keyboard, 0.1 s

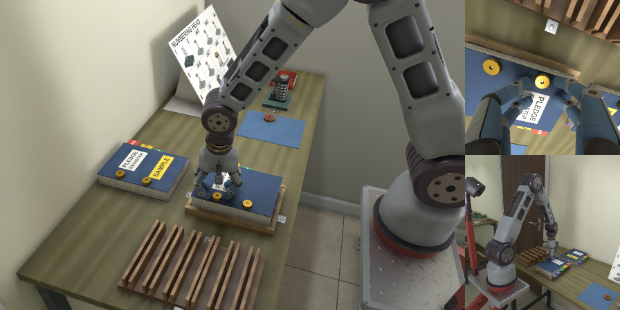R -7 665 649, -1 100 8, -100 -1 -5, 35, tips 19 -26 147, 18 26 147, -18 25 146, -18 -26 146. Base. Camera 747, 3 65 76, 100 -5 0

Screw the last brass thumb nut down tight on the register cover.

-
